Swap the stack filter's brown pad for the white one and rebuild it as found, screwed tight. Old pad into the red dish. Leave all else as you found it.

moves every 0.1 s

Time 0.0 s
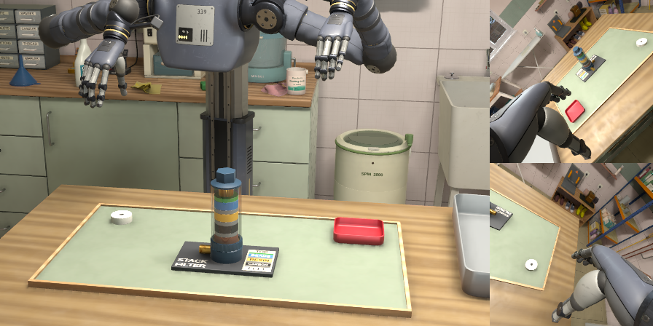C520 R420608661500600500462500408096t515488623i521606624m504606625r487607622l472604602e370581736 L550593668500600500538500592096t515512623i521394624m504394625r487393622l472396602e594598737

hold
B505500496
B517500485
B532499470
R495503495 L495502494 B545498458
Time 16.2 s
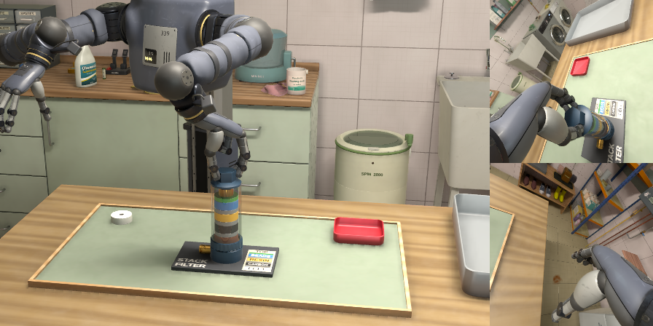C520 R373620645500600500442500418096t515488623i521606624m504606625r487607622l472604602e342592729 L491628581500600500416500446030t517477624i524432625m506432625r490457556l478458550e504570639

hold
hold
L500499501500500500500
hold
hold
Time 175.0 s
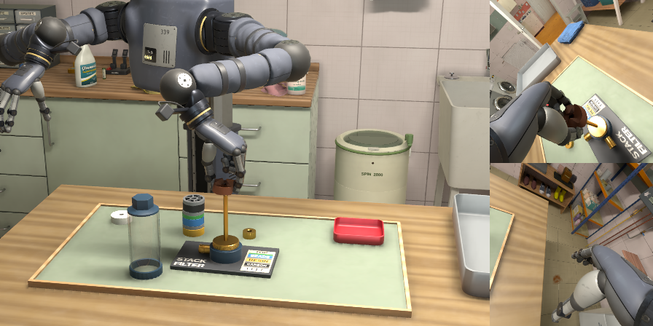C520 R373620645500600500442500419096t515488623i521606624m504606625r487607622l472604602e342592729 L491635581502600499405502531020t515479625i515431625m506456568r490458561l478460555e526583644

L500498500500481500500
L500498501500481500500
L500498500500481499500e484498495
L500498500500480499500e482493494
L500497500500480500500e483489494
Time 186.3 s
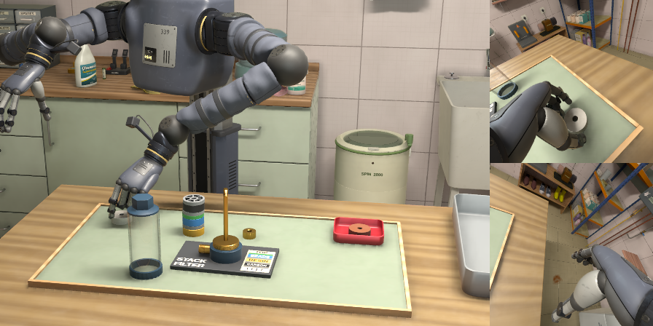C520 R373620645500600500442500419096t515488623i521606624m504606625r487607622l472604602e342592729 L428670633467593513543502590041t515492624i515415625m507457574r490460566l479461559e525586644

L500513499t500498500i500502500m500500499r500500499
L500509499500499500500t500497500i500503500m499500500r499500500
Lt500489500i500510500
L500501501t500489500i500512500
Lt500490500i500511500
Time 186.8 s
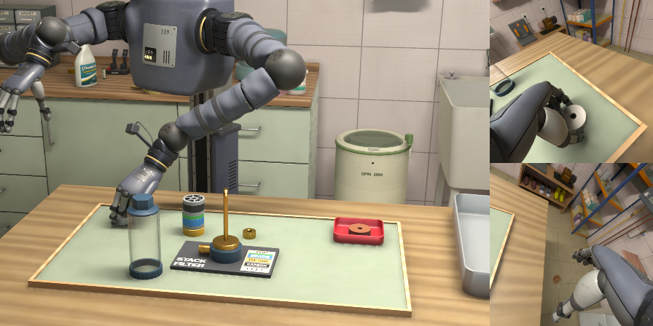C520 R373620645500600500442500419096t515488623i521606624m504606625r487607622l472604602e342592729 L428673633466593513542502591028t515483625i515424626m506457574r490460566l479461559e523588644

Lt500502500i500501500
Lm501500499r501500499
Ll500500499
Lt500498500i500503500r500500498
Lm500500499
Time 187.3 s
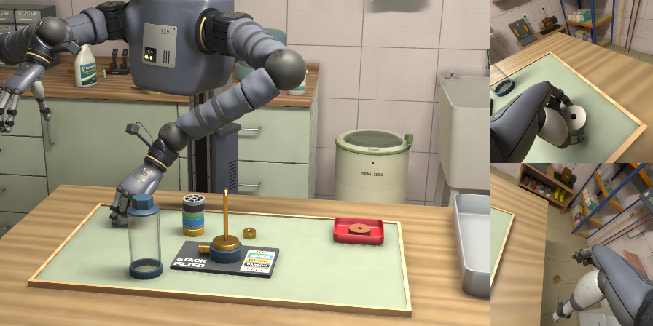C520 R373620645500600500442500419096t515488623i521606624m504606625r487607622l472604602e342592729 L428673633466593513542502591030t515485625i515424626m507457573r490460565l479461558e524588644

hold
hold
L500495500
L501489500
L505482497500499500500
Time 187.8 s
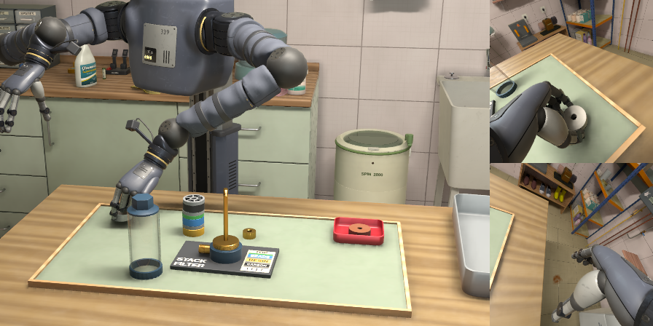C520 R373620645500600500442500419096t515488623i521606624m504606625r487607622l472604602e342592729 L428670633466593513542502591029t515485625i515424626m506457573r490460564l479461558e524587644

L511478492500497500500e514486505
L519474485500494500500e520482508
L526472479500492500500
L531471476500491500500
L533470475500491500500
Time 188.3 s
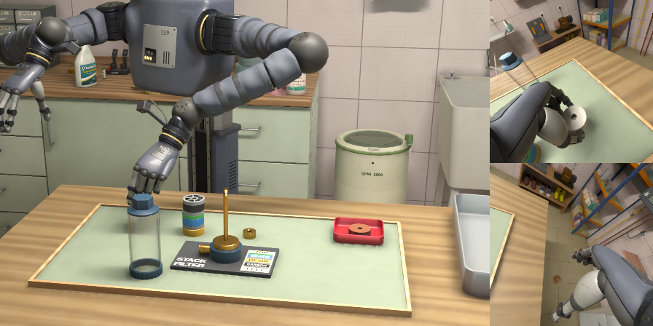C520 R373620645500600500442500418096t515488623i521606624m504606625r487607622l472604602e342592729 L440656622465593508530503595029t515485625i515424626m506457573r490460564l479461558e537580650

L533469474500491500500
L532469474500490500500
L532470474500490499500
L532470474500490499500
L532470474500490500500
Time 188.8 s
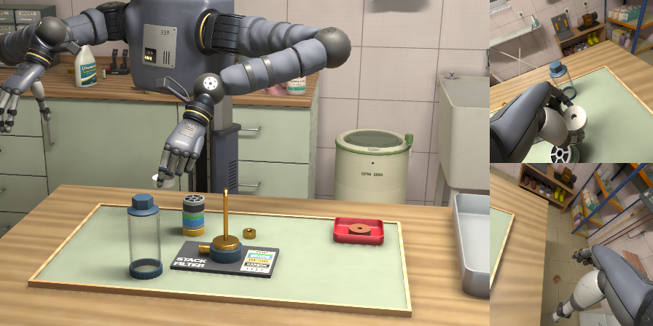C520 R373620645500600500442500419096t515488623i521606624m504606625r487607622l472604602e342592729 L458639608464593502512503599029t515485625i515424626m506457573r490460564l479461558e551579661

L533469474500490500500
L533469474500491500500
L533472474500491500500
L533479473500490500500
L533487473500490500500
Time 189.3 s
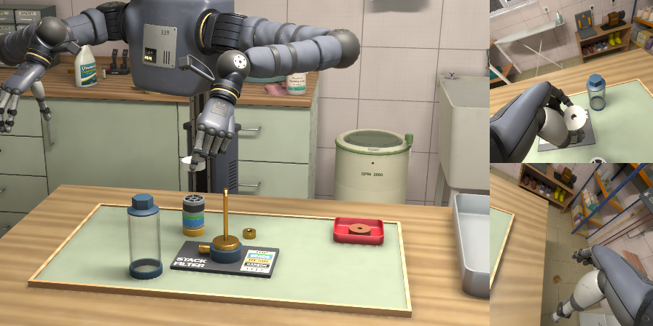C520 R373620645500600500442500419096t515488623i521606624m504606625r487607622l472604602e342592729 L476625594464593496494502600029t515485625i515424626m506457573r490460564l479461558e557580668

L533495473500491499500
L533502474499492499500
L528507478499493500500
L522509483500494500500
L513510490
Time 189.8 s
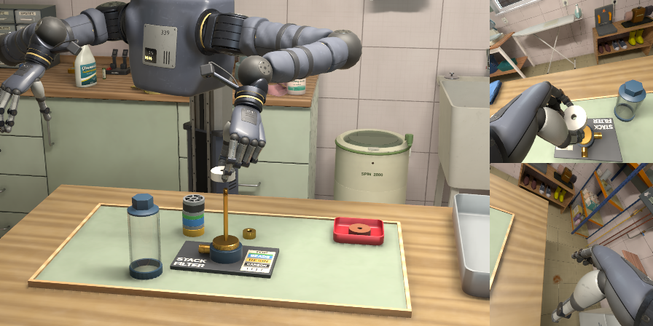C520 R373620645500600500442500419096t515488623i521606624m504606625r487607622l472604602e342592729 L491628582465593492482502598029t515485625i515424626m506457573r490460564l479461558e559581670

L505510496
L500507499
L499503500499499500500
L500500501
L500499501500500500500
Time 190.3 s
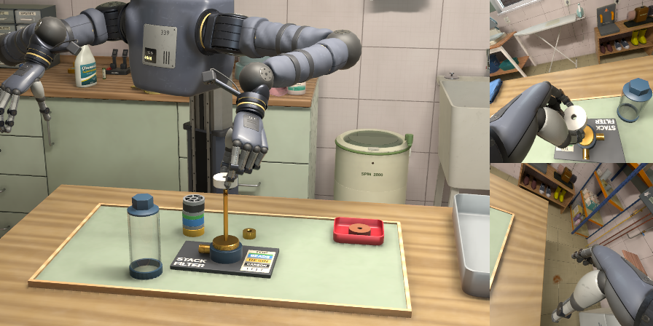C520 R373620645500600500442500419096t515488623i521606624m504606625r487607622l472604602e342592729 L491630581465593490481503598029t515485625i515424626m506457573r490460564l479461558e559581670

hold
hold
L500502499502500500500
L500504499504500500500
L499506499504500500500
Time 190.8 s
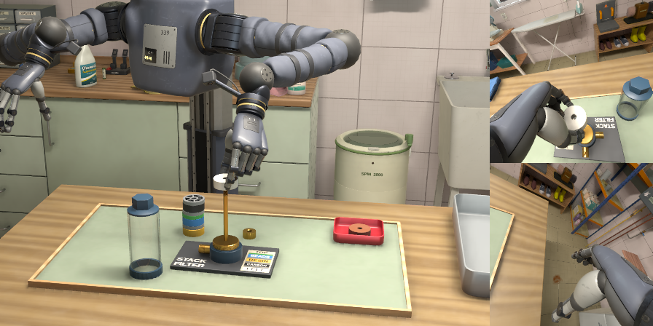C520 R373620645500600500442500419096t515488623i521606624m504606625r487607622l472604602e342592729 L491631581465594494481499598029t515485625i515424626m506457573r490460564l479461558e558581669

L499507498504500501500
L500507499
L501507500
hold
L500501500
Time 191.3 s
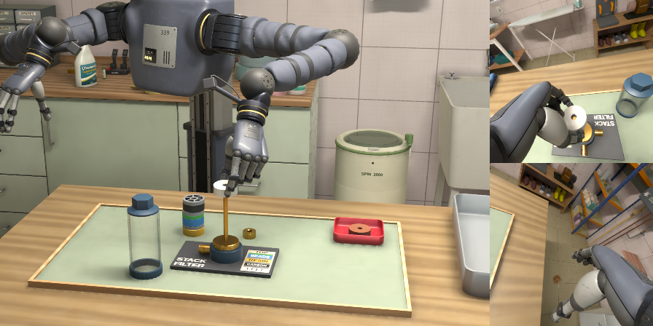C520 R373620645500600500442500419096t515488623i521606624m504606625r487607622l472604602e342592729 L491634581464593497481496598029t515485625i515424626m506457573r490460564l479461558e557581667

hold
hold
L500503500
L500508501
L500513501
L499516500
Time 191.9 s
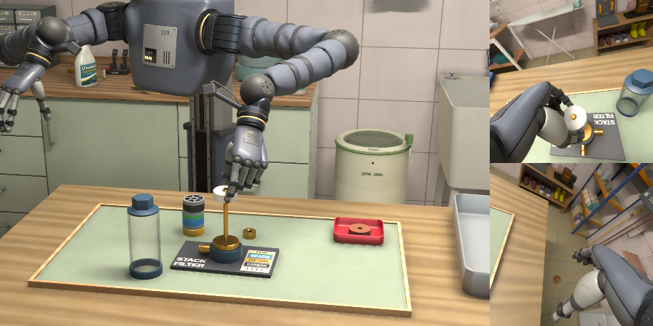C520 R373620645500600500442500419096t515488623i521606624m504606625r487607622l472604602e342592729 L491638581464593497481496598029t515485625i515425626m506457573r490460564l479461558e557581667

L500523500
L500529500
L500533500
L500534500
L500530501
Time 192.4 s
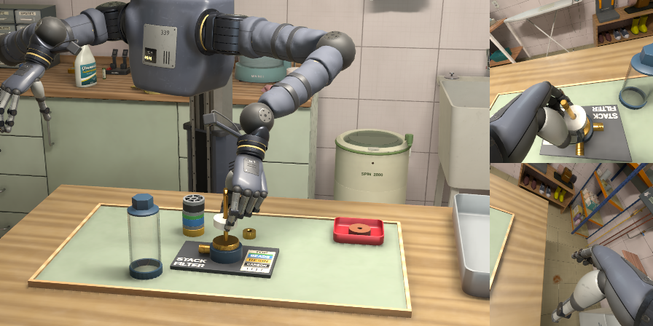C520 R373620645500600500442500419096t515488623i521606624m504606625r487607622l472604602e342592729 L491655581464593497481496598029t515485625i515425626m506457573r490460564l479461558e554581664

L500524500e494499492
L500517500e495499494
L500510500e496500496
L500505501
hold
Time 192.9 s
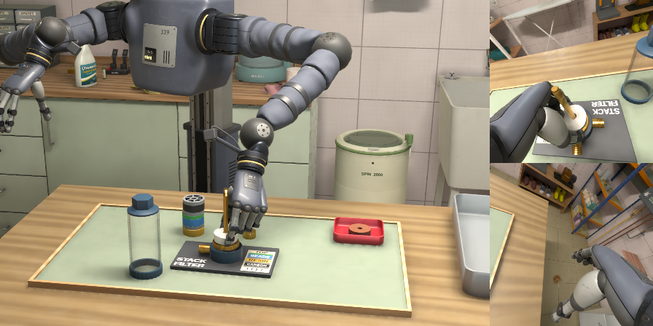C520 R373620645500600500442500419096t515488623i521606624m504606625r487607622l472604602e342592729 L491662581464593497481496598029t515485625i515425626m506457573r490460564l479461558e552581662

hold
L500500500
hold
Lt500499500i500501500
L500500500500499500500t500501500i500499500
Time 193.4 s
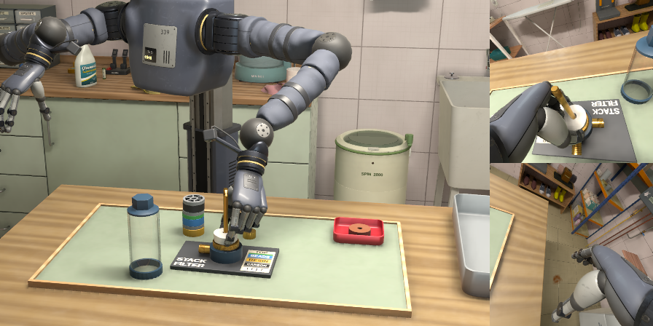C520 R373620645500600500442500419096t515488623i521606624m504606625r487607622l472604602e342592729 L491662581464593497481496598029t515485625i515425626m506457573r490460564l479461558e552582662

Lt500502500i500497500
Lt500504500i500496500
Lt500505500i500495500
L500499500500501500500t500507500i500491500m500500501r500500501l500500501
L500494500t500504500i500493500
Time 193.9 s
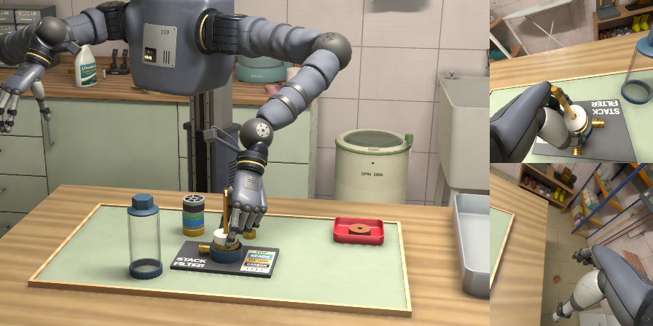C520 R373620645500600500442500419096t515488623i521606624m504606625r487607622l472604602e342592729 L491661581464593497481496598040t515491625i515416626m506457573r490460565l478461559e552582662

L500486501r500500501
L500474501r500500501
L500465501i500500499m500500501
L499458501
L499456501t500499500
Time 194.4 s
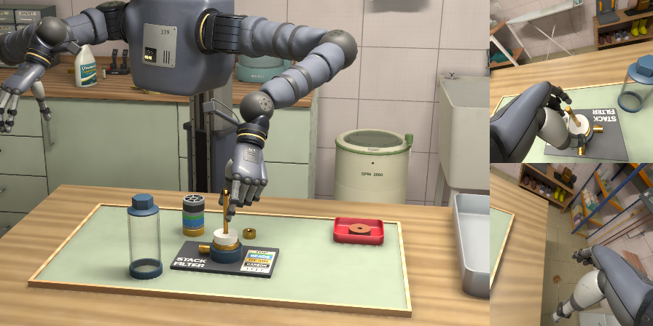C520 R373620645500600500442500419096t515488623i521606624m504606625r487607622l472604602e342592729 L491644581464593496481496598042t515492625i515414625m506457574r490460566l478461559e555581666

L497455501
L491458501500501500500
L475466501500503500500
L460476503500504500500
L456490512499505499500
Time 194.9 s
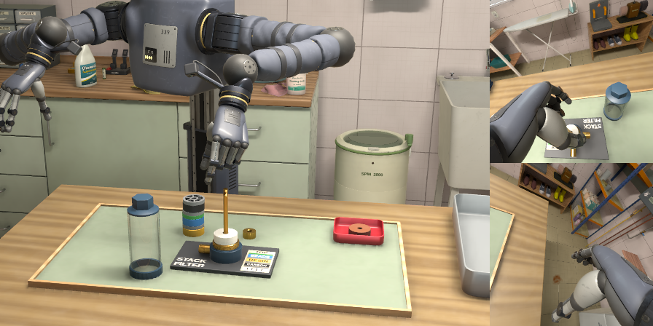C520 R373620645500600500442500419096t515488623i521606624m504606625r487607622l472604602e342592729 L479626582464593498485497599041t515492625i515414625m506457574r490460566l478461559e553579664

L462504524498506500500
L478519535499506500500
L494528542499505500500
L501532544499505500500
L501532543499505501500
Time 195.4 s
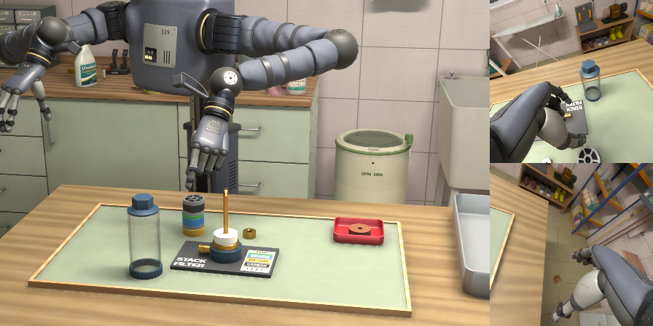C520 R373620645500600500442500418096t515488623i521606624m504606625r487607622l472604602e342592729 L471639602465594499495500600041t515492625i515414625m506457574r490460566l478461559e556580666

L500530540500505501500
L499525534500504500500
L500518525500503500500
L500511515
L500506507
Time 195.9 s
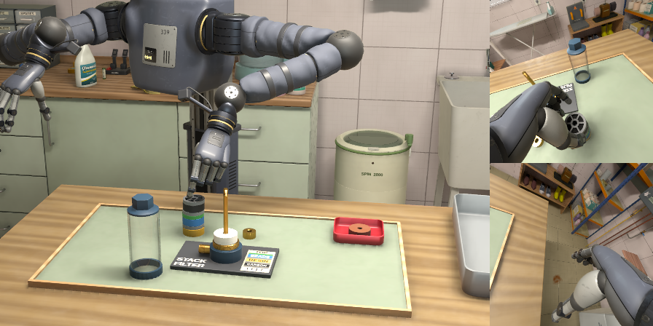C520 R373620645500600500442500419096t515488623i521606624m504606625r487607622l472604602e342592729 L471649616464593500500500600041t515492625i515414625m506457574r490460566l478461559e560582672

hold
L500500500
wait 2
Lt500502500i501497501m500500504
Lt500508500i504491501m499495522
Lt500515499i506484500m498471543
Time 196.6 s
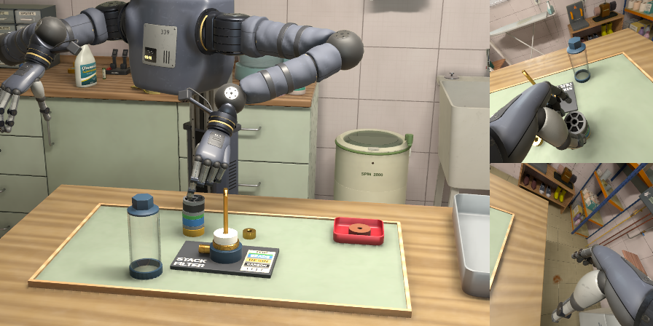C520 R373620645500600500442500419096t515488623i521606624m504606625r487607622l472604602e342592729 L471649616464593500500500600046t515494625i516410626m507457582r490460566l478461559e560582672

Lt500517499i506485499m498448544
Lt500513498i506490498m499445526
Lm502466507
Lm502483500
hold
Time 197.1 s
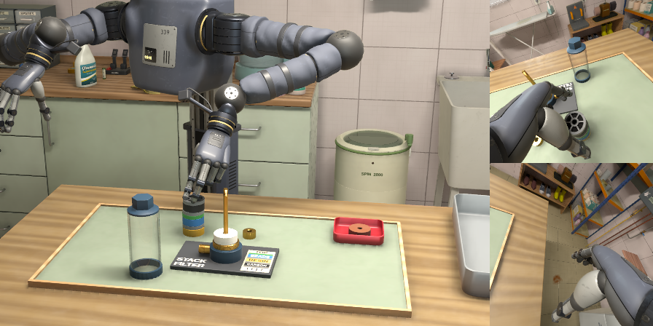C520 R373620645500600500442500419096t515488623i521606624m504606625r487607622l472604602e342592729 L471649616464593500500500600096t515512623i524398625m505397625r490460566l478461559e560582672

Lt500492501i500501500m501505500
L501502500t500483502i500509500m500512500
L502505501t500484501i500509499m500512500
L502507501t500488500i500506499m500512500
L502507500t500496500i500508499m500505500
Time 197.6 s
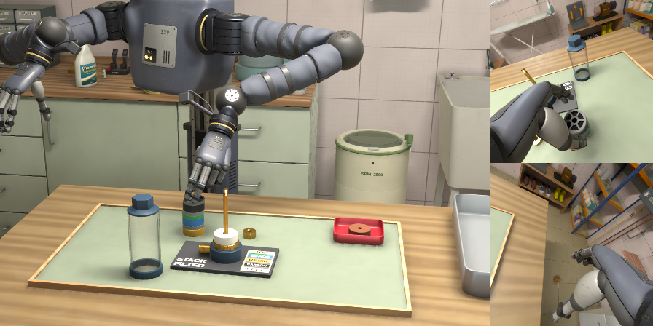C520 R373620645500600500442500419096t515488623i521606624m504606625r487607622l472604602e342592729 L472651616464593500500500600072t515495624i524408625m506408625r490460566l478461559e560582672

L502507500t500497500i500505500m500505500
L501508501i500504500m500504500
L501508501t500496500i500499500m500502500
L501507500500499500500t501491500i500502500m500503500r500499498l501500499
L500507500t500498500r500499500l501500500
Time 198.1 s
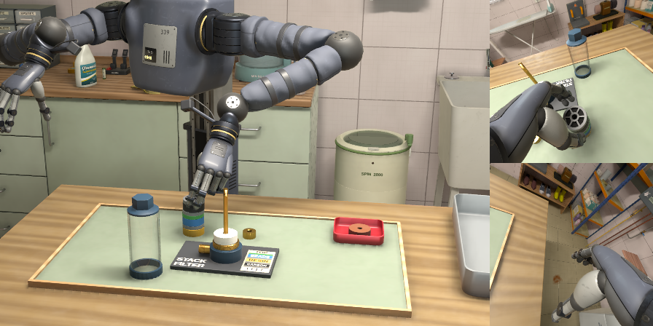C520 R373620645500600500442500419096t515488623i521606624m504606625r487607622l472604602e342592729 L472655616464593500500500600061t515489624i523413625m506414625r490460566l478461559e560582671

L499508500t500503500i500502500m500501500r500500501
L500508500l500500501
L500507500t500503500
L500507500
L500508500t500497500i500503500m500502500
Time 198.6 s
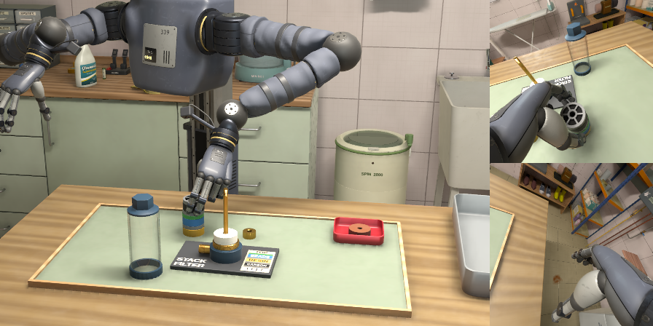C520 R373620645500600500442500419096t515488623i521606624m504606625r487607622l472604602e342592729 L472659616464593500499500600062t515491624i523415625m506415625r490460566l479461560e558582669

L500507501t500496500i500502500r500500499
L500506501t500498500i500502500m500502500
L500504500t500496500i500505500m500505500
Lt500496500
Lt500496500i500505500m500505500
